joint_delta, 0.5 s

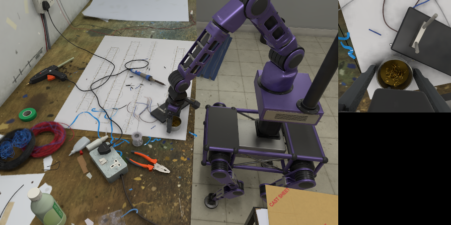R joints -32 38 -3 107 -3 33 50, 461 226 21, 8 -3 -100, -31 -95 0, 80. Torso joints 82. Camera 379 970 860, 9 -69 -72, -99 -13 0

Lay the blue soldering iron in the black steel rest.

R503449504498508556495500
